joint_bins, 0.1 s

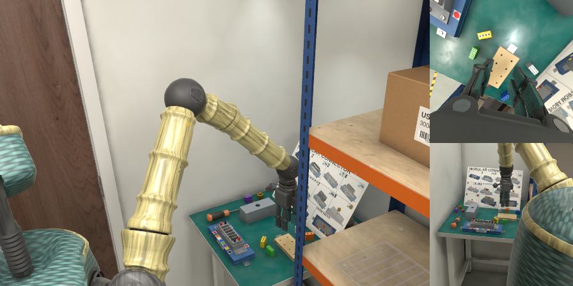R joints 138 14 -50 103 34 -44 72, 541 -709 113, 0 0 -100, 57 -82 0, 42. Torso joints 562. Camera -611 -378 1009, 90 -6 -43, -10 -99 -6

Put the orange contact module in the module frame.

122 130 123 121 135 122 147 95 128
